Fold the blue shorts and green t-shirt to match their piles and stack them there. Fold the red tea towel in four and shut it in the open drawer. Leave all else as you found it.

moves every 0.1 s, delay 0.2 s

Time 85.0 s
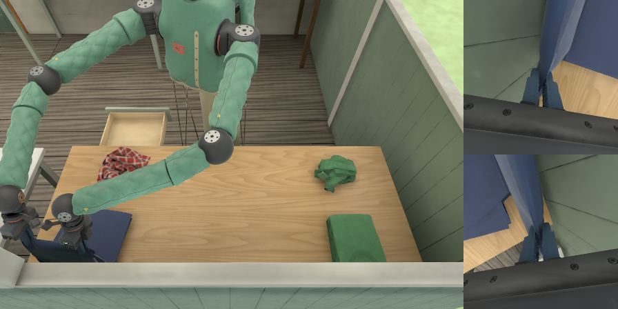C555 R318766336495593465486464408007e310699484 L369766328496594465513535593008e491691394

R504508527497500500500e488507515 L505508527497501500500
R504510525496500500500 L505511526496500500500
R504513525496500501500 L505514526496500500500
R505513525496500501500 L505515525496500500500
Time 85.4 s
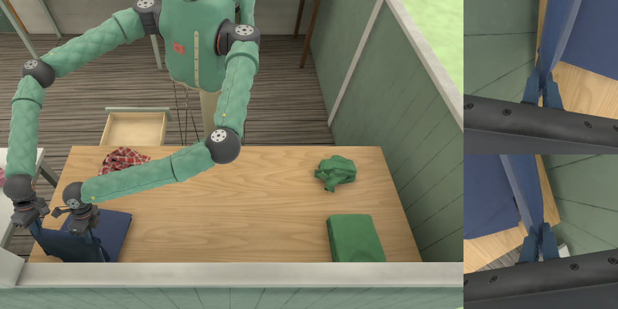C555 R320769347494592461487461409007e300699495 L371769340494592461513539591008e495690393

R504511522496500500500 L505512521496500501500
R504509517497500500500 L504508516497500501500
R503504509 L503503508
hold
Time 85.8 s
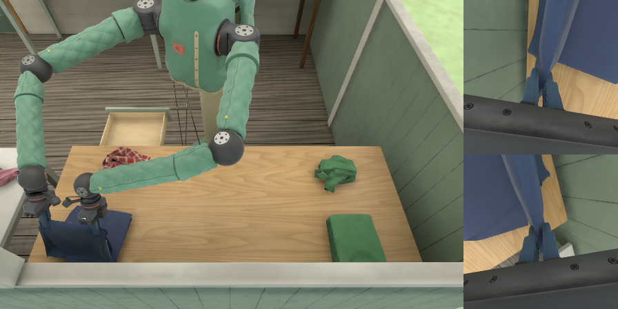C555 R321775356494589456487455412007e294702504 L372775349494589456513545588008e498692393

hold
hold
hold
R500496502 L501497502
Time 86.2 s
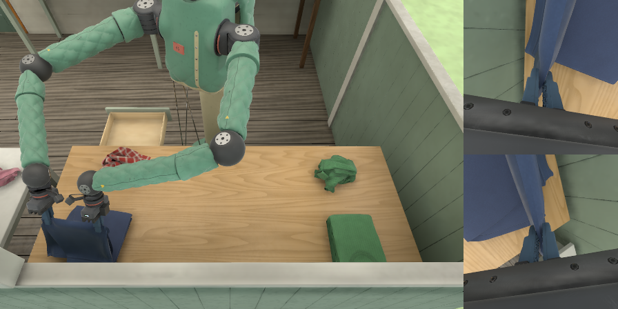C555 R322777358494589455487455412007e294703504 L372776350494589455513545588008e498693393

R499496502
R500497502
L502498501
hold
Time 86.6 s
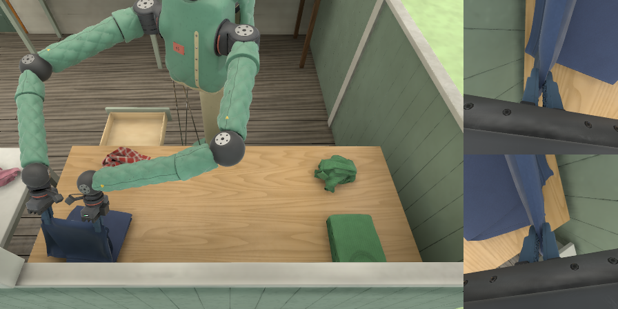C555 R321776358494589455487455412007e293703505 L372776351494589455513545588008e498693393

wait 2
R501497501
hold
R501498502 L502499502
R502503506499500501500 L504503506498500500500
R504508512497500501500 L505508512497500500500
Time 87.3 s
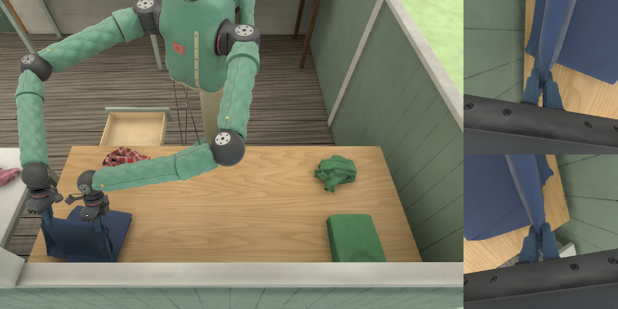C555 R321776358494589455487455412007e293703505 L372776351494589455513545588008e498693393

R506515519496500501500 L507515518496500500500
R507520523495500501500e495515512 L508519522495500501500e495513501
R507522524494500501500e495516513 L507522524494500501500e495514501
R506521523494500501500e496517513 L507522523494500500500e493516501
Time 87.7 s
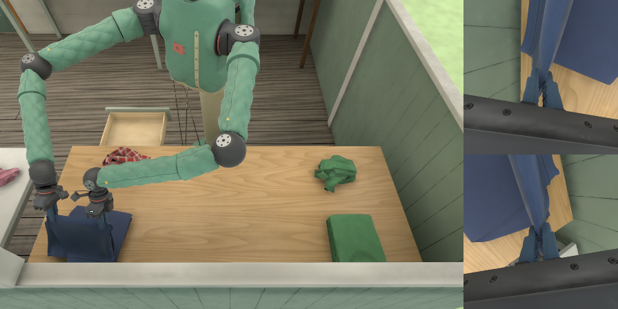C555 R323783365493587451488450414007e289706511 L374782357493587450512550586008e499695393

R505523521495500501500e497519512 L506523522495500500500e492519502
R505523519495500501500e498520510 L506523519495500501500e492518503
R505524519495500501500e499521510 L506524519495500501500
R504523518495500501500e499520511 L505522518495500500500
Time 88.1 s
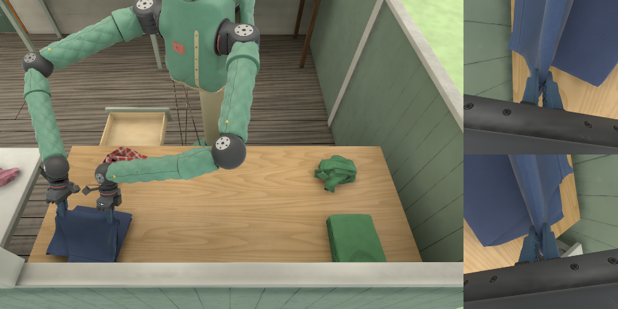C555 R325792373492582444488443419007e286712519 L376793366492582444512557581008e499700393

R503522518495500501500e500520509 L504522518495500500500
R504521517496500501500 L504521516495500501500
R503521515496500501500 L504521514496500501500
R503520513495500501500 L504519513496500501500
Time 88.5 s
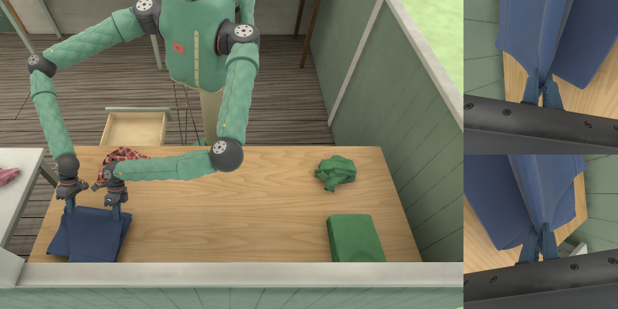C555 R326802380491578438489438422007e284718526 L377802373491578438511562577008e497706394

R503519512496500501500 L504518512496500500500
R503516510496500500500 L503517511496500500500
R502512508497501500500 L503512508497499500500e490513504
R502509506498501501500 L503509505498500500500e491509503
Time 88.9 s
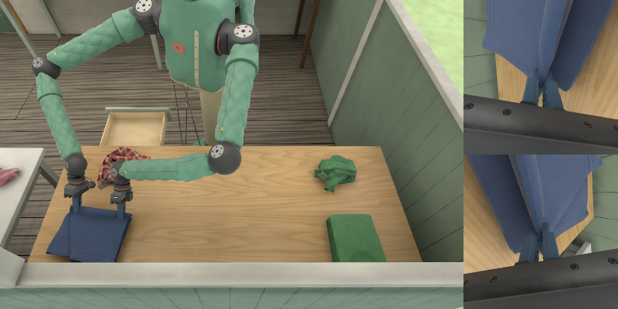C555 R327810385491574434490433426007e284725531 L377810378491575434511567574008e495712395

R502503503 Le494506502
L502500501
L502498501
hold
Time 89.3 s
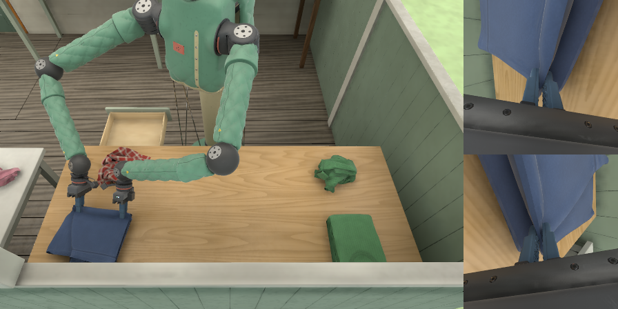C555 R327813386490573433489432428007e284728532 L378813379490573433511568573008e494713395

L502499501499499500500
R501500502498500500500 L502500502498499501500
R501502503497500500500 L502502503497500501506
R501502503496500501500 L502502503496500500500
R501500503497500501504 L502501503497500500510
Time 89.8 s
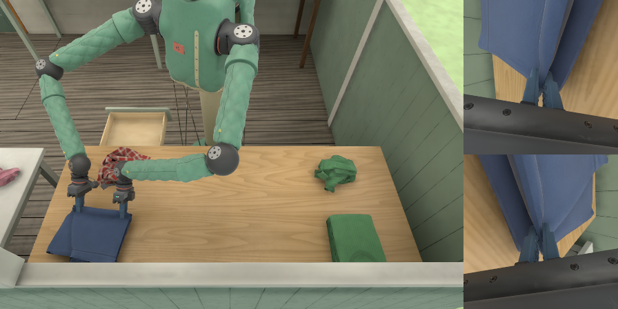C555 R327814387490572431489431429007e284730534 L378813379490572432510569572008e493714396

L502500503498500500503
R501499502499500500509
R502498501 L502499502500500500500
R502497502500500500507 L502499503500500500513
